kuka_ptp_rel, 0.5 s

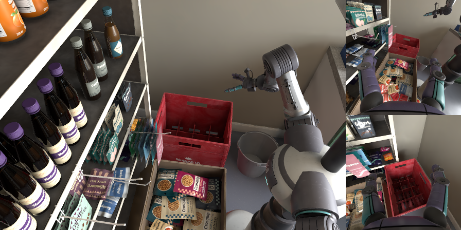R joints 151 10 -67 141 -56 73 117, 258 -413 1031, 87 -26 -41, -27 -96 5, 83, tips 0 -50 96, 8 49 97, -8 49 97. L joints 135 61 6 84 27 -78 -31, 337 256 1005, 18 -97 -18, -98 -20 9, 83, tips 0 50 96, 8 -49 97, -8 -49 97. Torso joints 308. Camera 340 453 1790, 13 -64 -76, -98 -19 0

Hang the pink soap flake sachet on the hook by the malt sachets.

R: PTP_REL {A1 1.00, A2 6.31, A3 15.10, A4 -7.93, A5 9.48, A6 -17.30, A7 -26.13}
L: PTP_REL {A1 -0.07, A2 0.00, A3 0.03, A4 -0.06, A5 0.01, A6 -0.04, A7 -0.01}
